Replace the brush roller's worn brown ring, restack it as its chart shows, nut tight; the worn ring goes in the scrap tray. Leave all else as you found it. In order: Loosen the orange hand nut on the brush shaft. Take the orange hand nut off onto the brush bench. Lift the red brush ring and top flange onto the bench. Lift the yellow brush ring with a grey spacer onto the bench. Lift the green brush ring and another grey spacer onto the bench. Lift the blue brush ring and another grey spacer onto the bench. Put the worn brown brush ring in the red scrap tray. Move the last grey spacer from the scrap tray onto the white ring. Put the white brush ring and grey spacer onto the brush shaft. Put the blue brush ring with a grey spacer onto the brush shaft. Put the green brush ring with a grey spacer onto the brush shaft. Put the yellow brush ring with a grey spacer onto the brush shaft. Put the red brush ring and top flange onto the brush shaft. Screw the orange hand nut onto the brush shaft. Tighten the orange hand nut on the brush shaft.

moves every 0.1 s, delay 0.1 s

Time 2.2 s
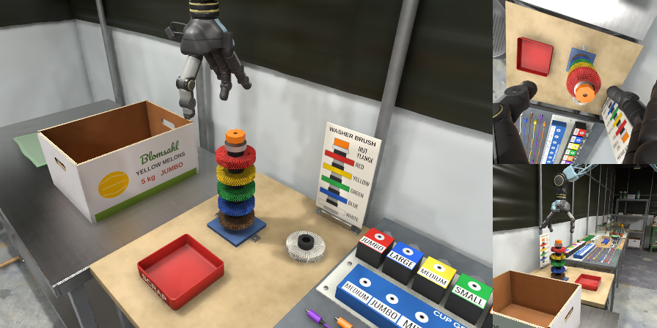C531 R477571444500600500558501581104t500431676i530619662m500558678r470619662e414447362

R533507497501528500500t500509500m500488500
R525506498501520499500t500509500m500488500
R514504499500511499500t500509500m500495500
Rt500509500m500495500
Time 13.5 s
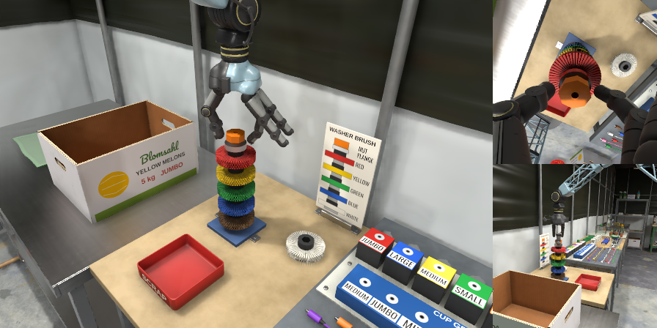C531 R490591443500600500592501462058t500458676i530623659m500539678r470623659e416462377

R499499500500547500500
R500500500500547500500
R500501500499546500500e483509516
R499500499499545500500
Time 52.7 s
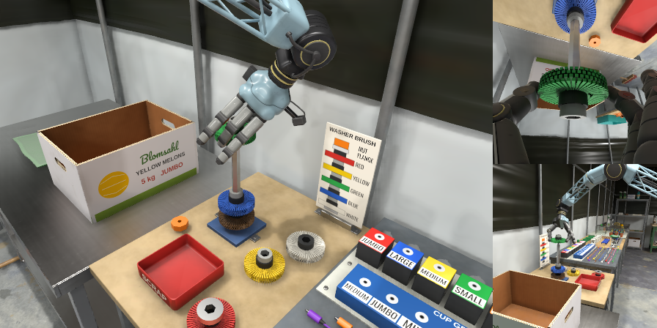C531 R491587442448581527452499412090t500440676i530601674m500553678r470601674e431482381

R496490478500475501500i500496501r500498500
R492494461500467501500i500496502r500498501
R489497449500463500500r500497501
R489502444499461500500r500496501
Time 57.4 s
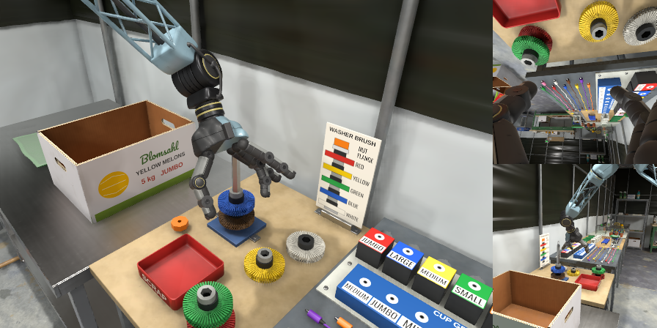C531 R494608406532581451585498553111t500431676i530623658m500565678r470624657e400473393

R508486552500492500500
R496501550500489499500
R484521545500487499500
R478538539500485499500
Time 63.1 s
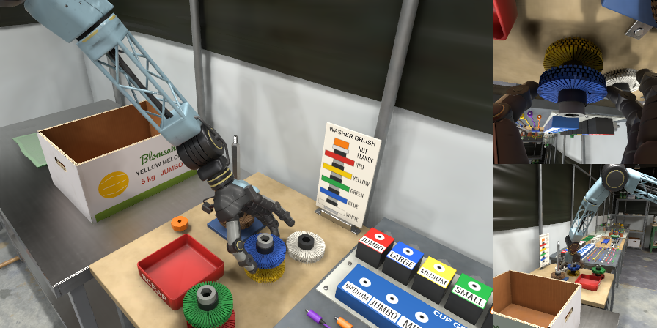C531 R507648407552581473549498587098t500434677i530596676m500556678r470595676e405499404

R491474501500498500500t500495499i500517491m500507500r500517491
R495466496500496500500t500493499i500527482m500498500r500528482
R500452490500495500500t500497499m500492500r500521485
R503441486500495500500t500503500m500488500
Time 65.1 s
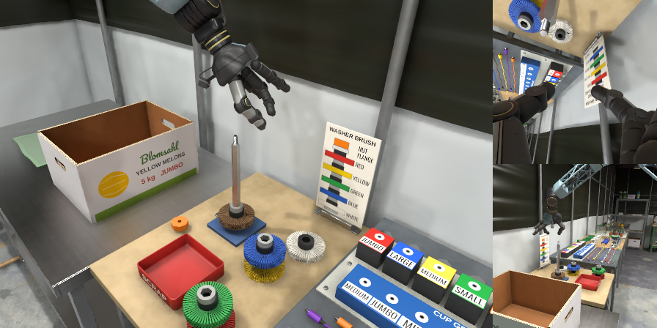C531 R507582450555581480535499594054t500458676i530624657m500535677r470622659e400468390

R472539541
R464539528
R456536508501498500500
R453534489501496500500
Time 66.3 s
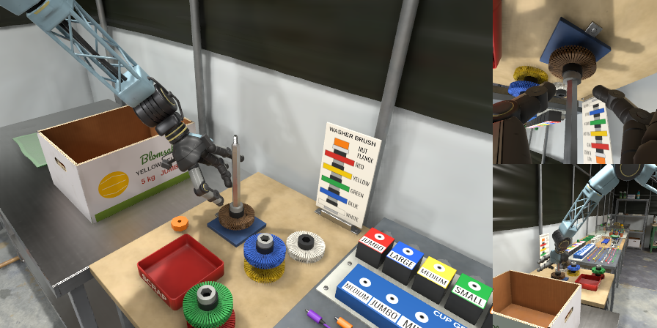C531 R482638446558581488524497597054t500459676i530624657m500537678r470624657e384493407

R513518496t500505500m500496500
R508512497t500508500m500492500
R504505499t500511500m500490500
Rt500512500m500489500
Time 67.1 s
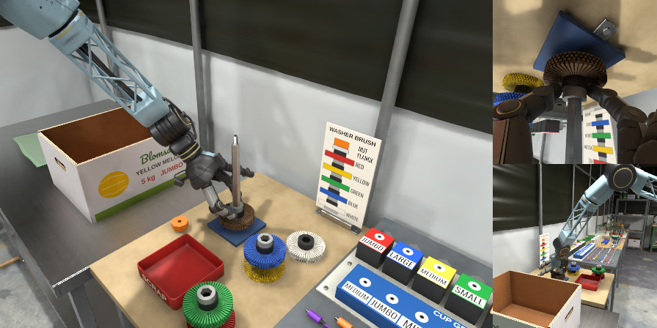C531 R488647443558581488524498597036t500469676i530624657m500528679r470624657e389501409

R501501500t500517493i500492506m500472488r500493506
R501492499t500517494i500492506m500473489r500492506
R501479499t500518494i500492506m500472489r500492506
R500460499t500516495i500492505m500475491r500492506
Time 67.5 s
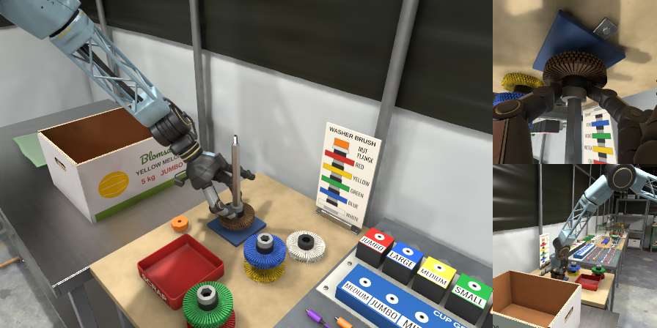C531 R488645443558581488524498597032t500470675i530615664m500526677r470616664e389498408

R500444499t500518495i500492505m500472490r500492505
R500435499i500492505r500492505
R500434500i500492505m500472489r500493504
R500434500i500492504m500471489r500492504
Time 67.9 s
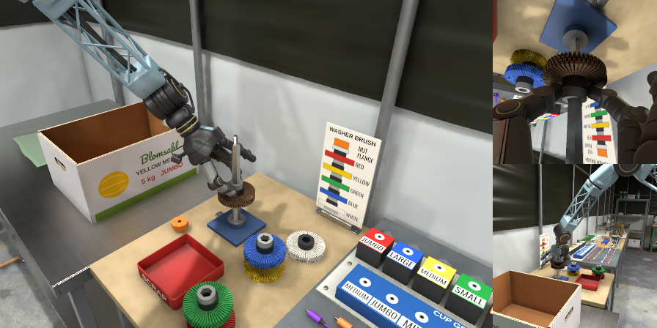C531 R488621443558581488523497597032t500471675i530606670m500526678r470606671e387477399

R500435499i500492504
R500435499i500493504r500494503
R500438499i500495503r500494503
R500449499500502500500
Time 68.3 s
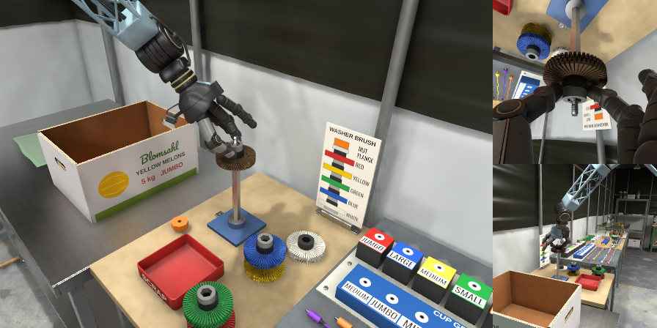C531 R488596443558581488523497597032t500471675i530598675m500526678r470600674e386463390

R500463497500504500500
R501478486500511500500
R502487470500519500500
R500496453499522500500
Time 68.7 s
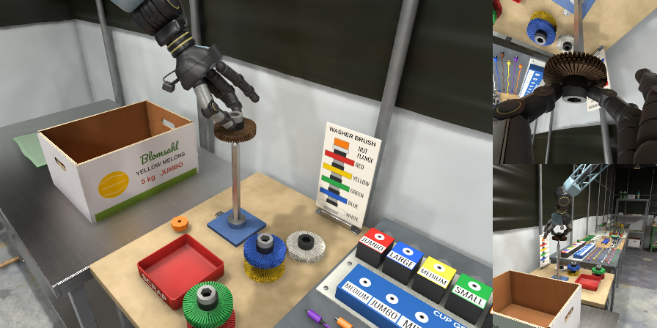C531 R488579440556581484531497595032t500471675i530595676m500526678r470595676e385454383

R497503443499521500500
R491515444500518500500
R486528450500515500500
R481542461499512500500
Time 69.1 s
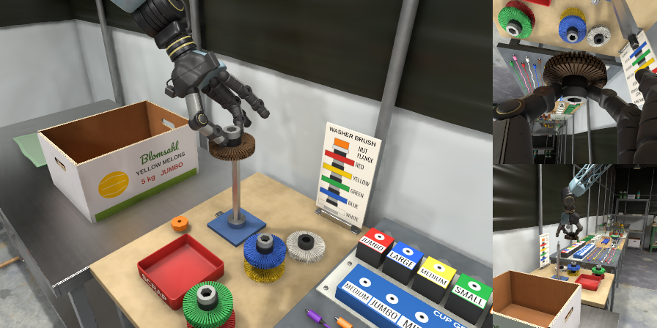C531 R487580418549581468558497581032t500471675i530595676m500526678r470595676e384451381

R477551473499508500500
R475555482499505500500
R474556487
R474558492500501500500
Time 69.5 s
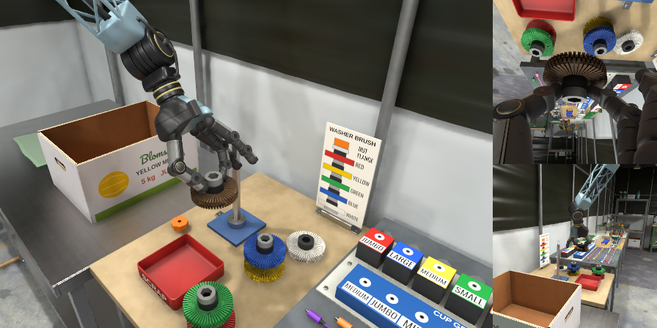C531 R476604404545581461569497573032t500471675i530595676m500526678r470595676e381462391

R473558495
R473556497
R473553498
R477542498
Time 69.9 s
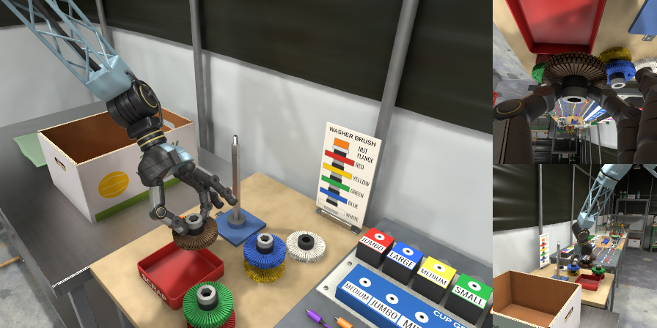C531 R465627402544580460569497572032t500471675i530595676m500526678r470595676e377475400

R483528499
R492513499
hold
hold
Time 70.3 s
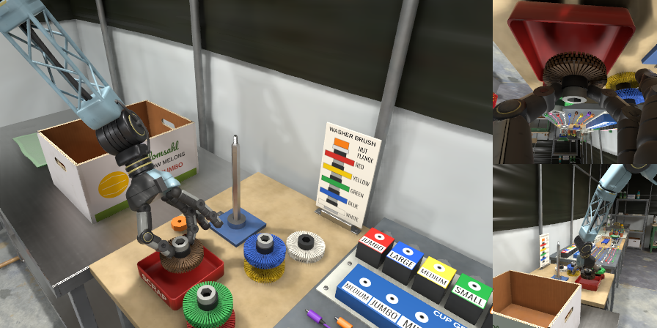C531 R458640401544580461569497572032t500471675i530595676m500526678r470595676e373485405

R499499500t500512496i500499500m500479492r500499500
Rt500507498i500498501m500487496r500498501
R500500500i500499500r500499500
R500505500
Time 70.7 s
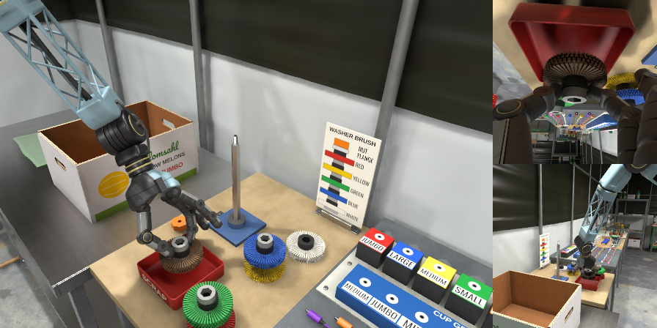C531 R458640401544581461569497572033t500470675i530594677m500526678r470594677e373485405

R499513501i500501500
R499520501
R500524500
R500522500t500504499m500494498
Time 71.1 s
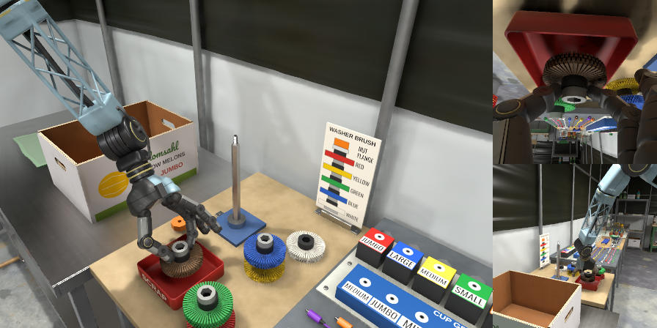C531 R458647402544581461569497572033t500470676i530595677m500526678r470593677e373492408

R500517499t500500499i500499500m500499500
R500510500t500499500m500501500
hold
R500500500t500499500m500501500
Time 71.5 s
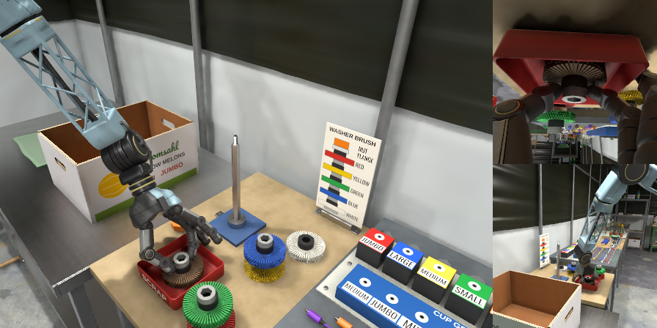C531 R457653402544581461569498572036t500468675i530594677m500527678r470593677e374496410

Rt500499500
Rt500495500i500502499m500505500r500502499
Rt500490500i500516492m500510500r500515492
Rt500488500i500520489r500520489
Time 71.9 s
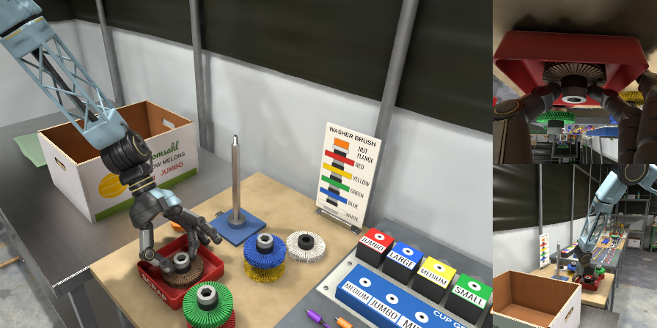C531 R457653402544581461569497572039t500467675i530594677m500529678r470594676e374496410

Rt500489500i500523486m500506500r500518490
Rt500492500i500515489r500514490
R500496500i500511491r500512491
R500485500t500501501i500506495r500510492
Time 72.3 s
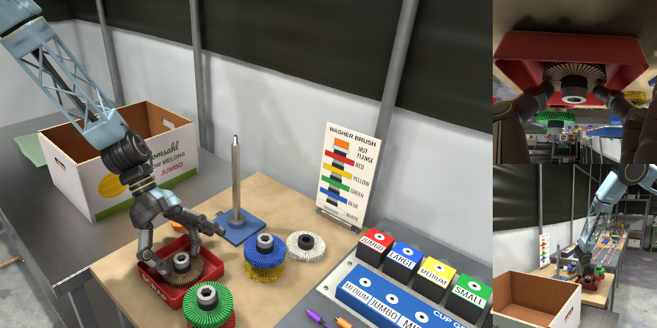C531 R457653402544581461569497572059t500456675i530619662m500538678r470614665e374496410

R500476499503500503500t500502500m500497499
R501474498509501509500t500507499i500503498m500491498r500499501e527456478
R502477496513501513500t500502500i500502498m500499500r500501499e542449469
R502484497512501513500t500504500m500500501e546457469
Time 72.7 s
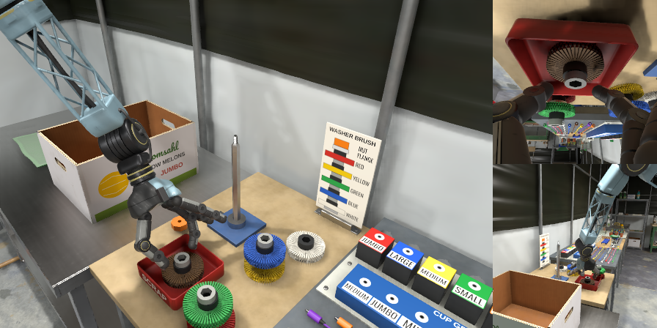C531 R458644402537587468570497572052t500457675i530624658m500533677r470623658e383479401

R501490498511500512500t500504501e544468471
R500494499510500511500e543475472
R501495498510501510500t500502500i500502498m500495499r500499501e545478470
R501495497510501510500t500505499i500498501m500490498r500494505e547480467
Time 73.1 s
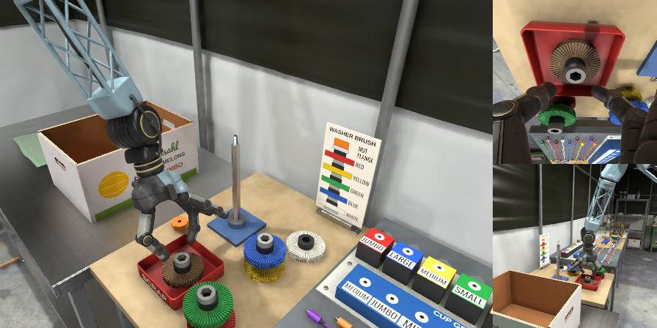C531 R457640401524595481570497571051t500461676i530622659m500535678r470624657e395469392

R501495498510501510500t500501500i500503497m500501500r500501500e548482464
R501495499509500510500t500501500e547485463
R501495498509500510500i500503497m500506501e546489462
R501496498509501509500i500503497e543492463
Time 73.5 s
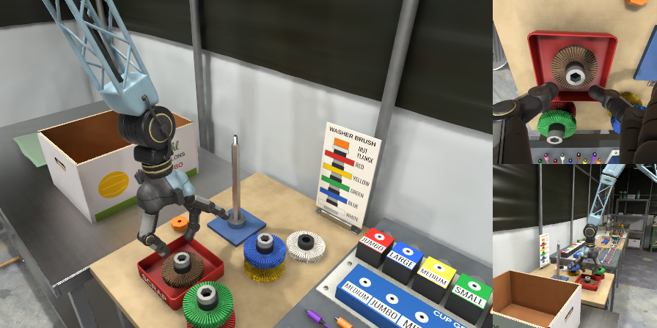C531 R458638401511599494571496571046t500463676i530620661m500533678r470623658e414462378

R500497499506501506500i500503497
R500499500i500503497
hold
Ri500503497
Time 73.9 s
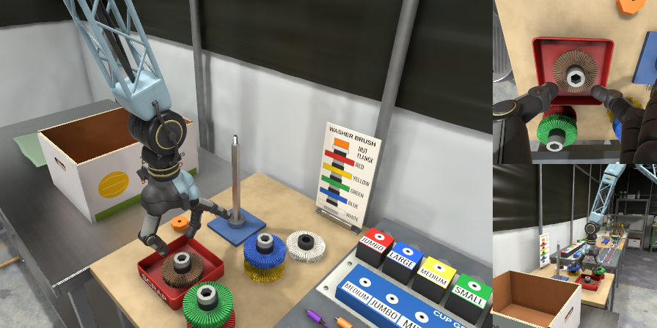C531 R458636401503600502572496570048t500463676i530618663m500535678r470624657e425460368

R501502500
R502509500500499500500
R504518500t500501500i500509492m500498500
R503525500500499500500t500505500m500495500
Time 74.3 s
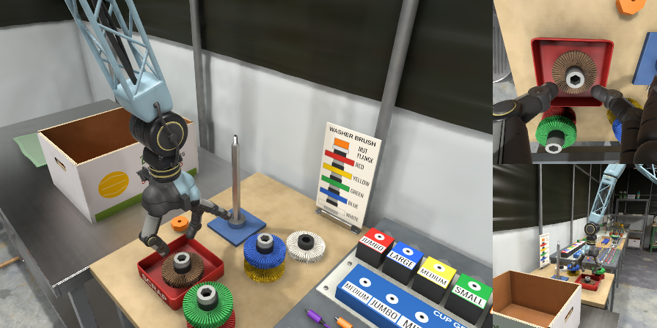C531 R458638401502600502571497570048t500463676i530616665m500535678r470624657e426461369

R502526500t500508500m500491500
R500522500t500511500i500506495m500489500
R500515500t500512500m500489500
R500507499t500512500m500489500
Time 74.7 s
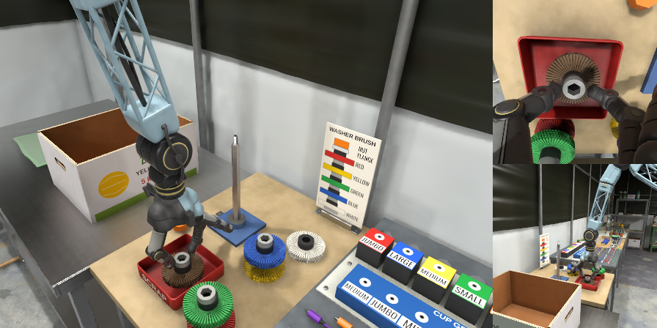C531 R459649401502600502571497571031t500471676i530622660m500526678r470624657e431471373

Rt500501499i500502498m500496498
Rt500504498i500498502m500488496r500495504
Rt500508496i500494505m500481492r500493506
R500499500t500510496i500491507r500493506
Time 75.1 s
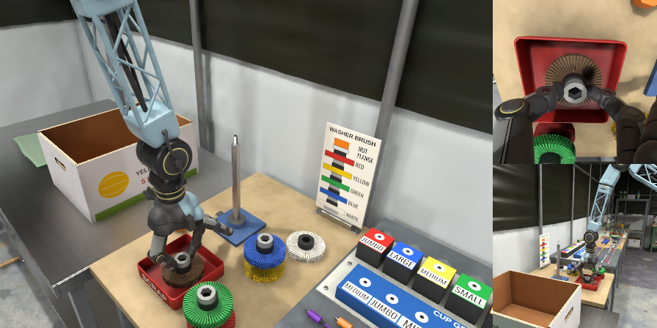C531 R459650401502600502571497571028t500473676i530622659m500525678r470622659e432471373

R501493500500498500500t500512496i500491507m500481493r500492506
R505486500500496500500i500492506r500492506
R518480499500492500500i500492505r500492506
R533478499500488500500i500492505r500492505
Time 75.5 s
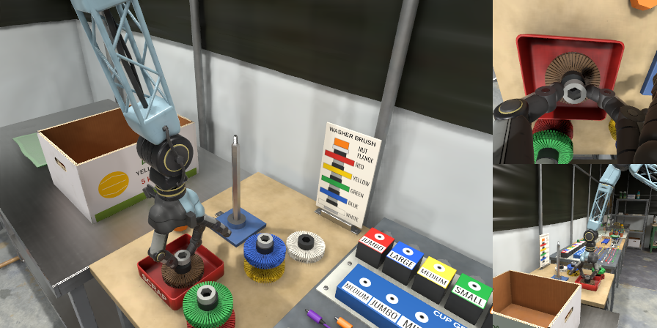C531 R460647401502600502568497573027t500473675i530613666m500524678r470614665e431469372

R547476501500486500500i500493504r500492505
R555476502500485501500i500492504r500492505
R558477505500484501500i500493504r500492505
R558479508501482500500i500493503
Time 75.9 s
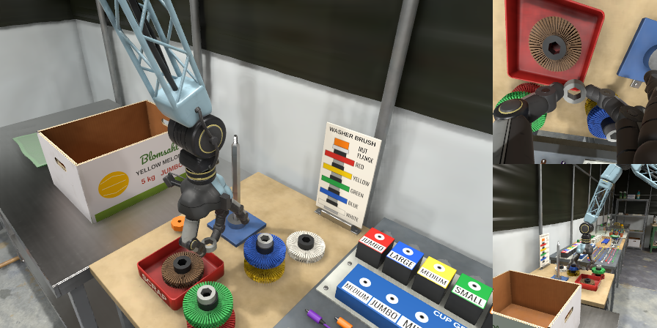C531 R479637401502600503552497585027t500473675i530604672m500524678r470605672e439465361

R558483514501479500500i500494503
R558489518500477500500
R558498522500474500500
R555505525501473499500
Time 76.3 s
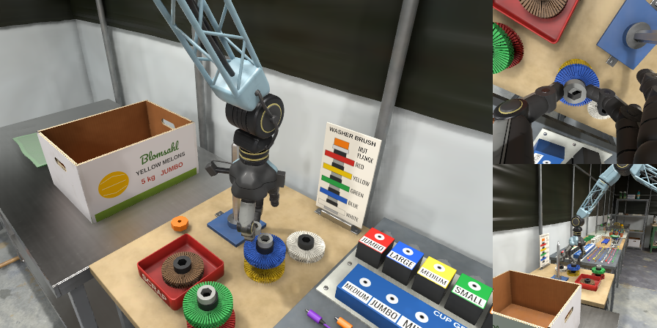C531 R507630408500600503518497598027t500473675i530596676m500524678r470599675e455476351

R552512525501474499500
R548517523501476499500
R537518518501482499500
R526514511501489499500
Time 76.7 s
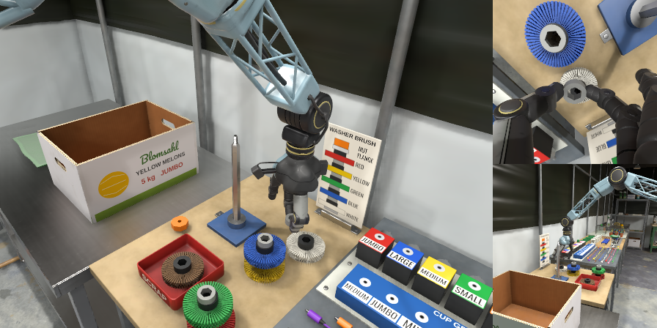C531 R527634417499600503484497599027t500473675i530595676m500524678r470599675e464492350

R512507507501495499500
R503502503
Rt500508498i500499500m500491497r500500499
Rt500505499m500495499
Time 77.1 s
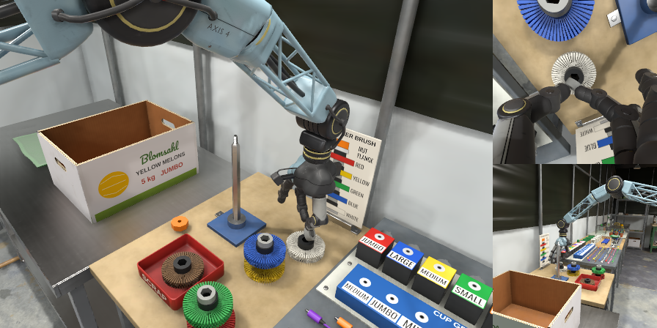C531 R534638420498600503474496596002t500482673i530595676m500508672r470599675e467502351

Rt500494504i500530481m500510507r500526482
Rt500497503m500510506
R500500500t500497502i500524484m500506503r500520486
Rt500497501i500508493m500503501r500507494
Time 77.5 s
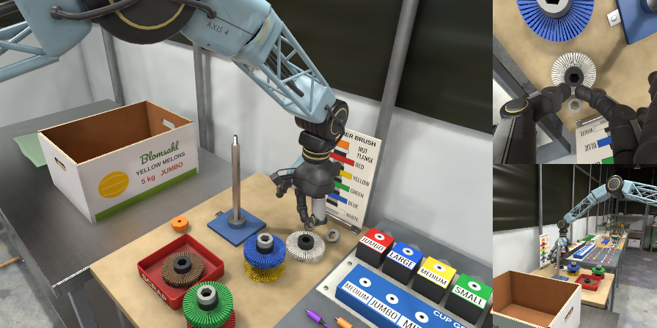C531 R534638420499600504474496596009t500481675i530620661m500514677r470621661e467502351

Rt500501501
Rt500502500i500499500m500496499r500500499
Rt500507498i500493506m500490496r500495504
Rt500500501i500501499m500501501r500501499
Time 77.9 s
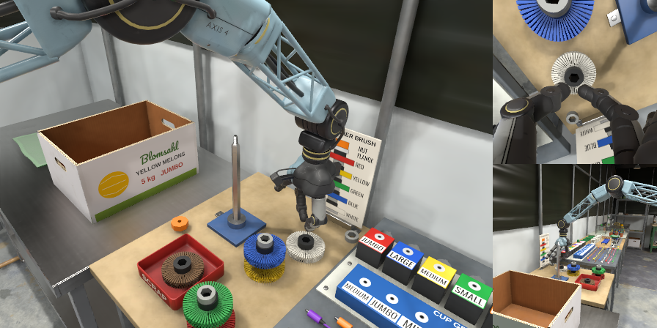C531 R534638420499600504474496596009t500481676i530623658m500514677r470624658e467502351

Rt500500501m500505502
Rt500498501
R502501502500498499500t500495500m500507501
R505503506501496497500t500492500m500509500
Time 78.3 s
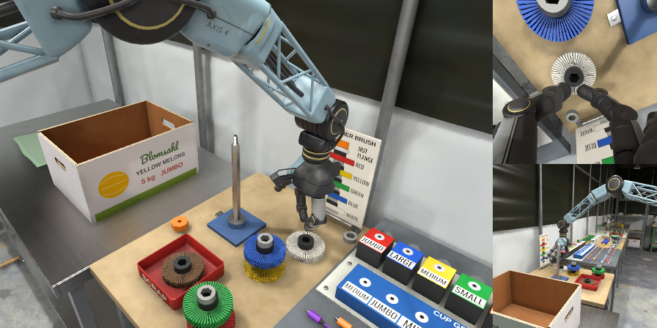C531 R534638420499600504474496596008t500482676i530624657m500514678r470624657e467502351

R507505508501494496500t500489500m500511500
R508505508501493496500t500488500m500512500
R508504508502494496500t500488500m500512500
R508504507502494496500t500488500m500512500
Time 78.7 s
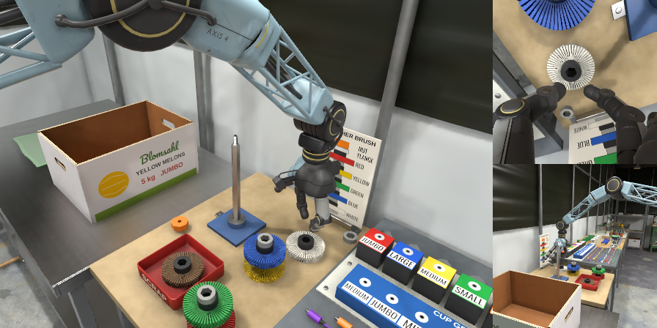C531 R537640423503600505466497594029t500473676i530624657m500525678r470624657e467504352

R508504507502493496500t500488500m500512500
R508505508502494496500t500488500m500512500
R508505508502494496500t500488500m500512500
R508505508503494496500t500487500m500512500
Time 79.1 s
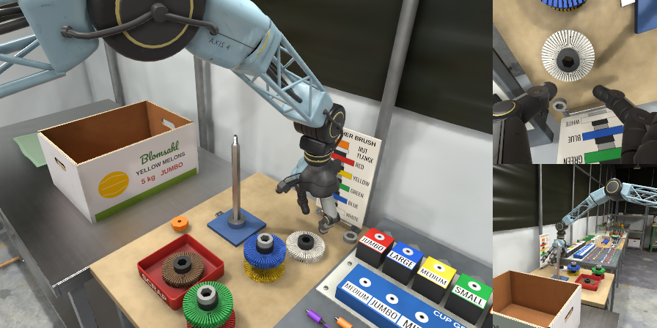C531 R541642427509599509456496590060t500458676i530624657m500541678r470624657e468508353

R509504508503494496500t500487500m500512500
R509504508502494496500m500508500
R507505508502494496500
R507506508503493496500
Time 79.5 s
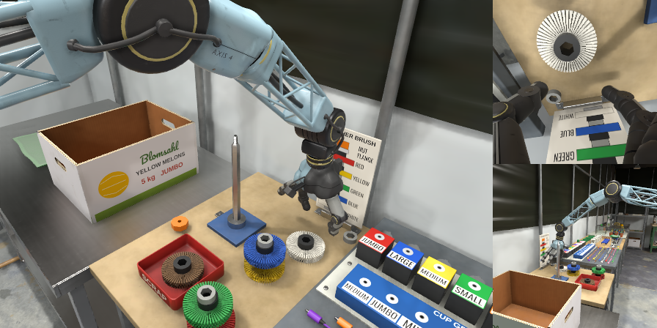C531 R545644430514598513447496585085t500445676i530624657m500554678r470624657e469511353

R509504507503493497500
R509504507503494497500
R508505508503494496500
R507505508503494496500
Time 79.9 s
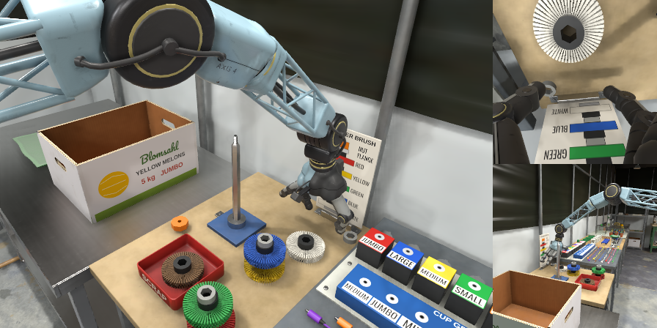C531 R549646433516597518440496580087t500444676i530624657m500554678r470624657e470514352

R508504508503494496500
R509504507503494497500
R508505507503494497500
R508505507503494497500
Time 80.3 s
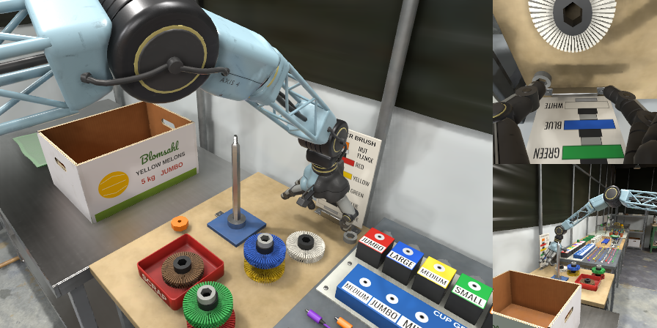C531 R553648437520595524432496573087t500444676i530624657m500554678r470624657e472519351

R505503505502496498500
R502502503501498499500
R500500501
R500499500501500500500
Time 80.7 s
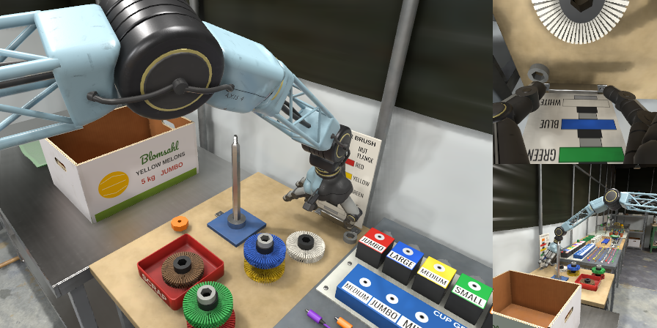C531 R555649439521594527428496569087t500444676i530624657m500554678r470624657e472522350

hold
hold
R500502499
R501503499500499500500
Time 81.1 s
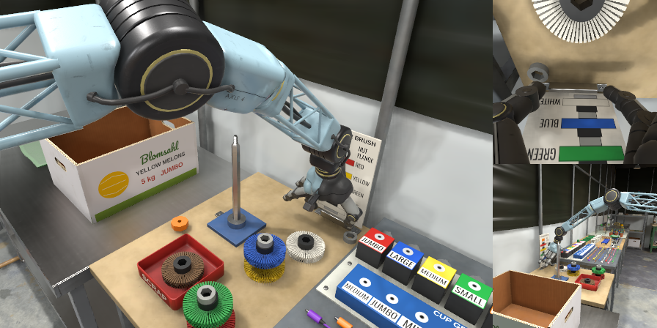C531 R555649439521594528428496569087t500444676i530624657m500554678r470624657e472521350

R502503499500498500500
R503503499500498500500
R502504499500498500500
R502505499
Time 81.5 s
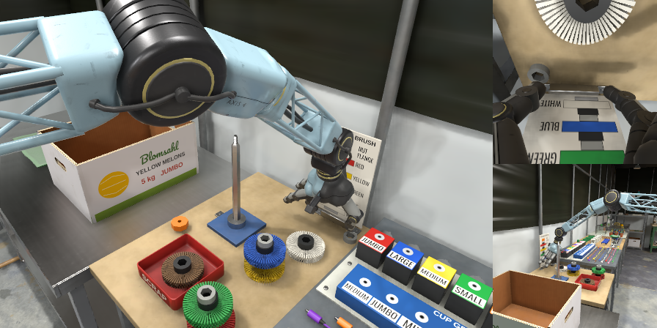C531 R555650439520594528426496568087t500444676i530624657m500554678r470624657e473524349

R502505499500499500500
R501505499500498500500
R500505499
R500505500
